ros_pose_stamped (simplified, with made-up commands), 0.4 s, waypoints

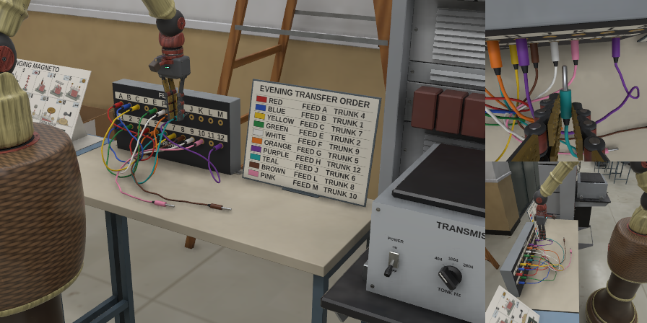R 667 99 208, 3 0 -100, 13 -99 1, 12. Base. Camera -638 -1324 803, 70 62 -36, 66 -75 -1
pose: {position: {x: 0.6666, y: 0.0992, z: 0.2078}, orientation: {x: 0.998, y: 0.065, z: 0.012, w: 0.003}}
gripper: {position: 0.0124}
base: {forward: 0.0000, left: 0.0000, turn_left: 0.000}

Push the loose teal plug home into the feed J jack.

pose: {position: {x: 0.6876, y: 0.1178, z: 0.1838}, orientation: {x: 0.997, y: 0.072, z: 0.014, w: 0.000}}
gripper: {position: 0.0000}
base: {forward: 0.0001, left: -0.0002, turn_left: 0.001}
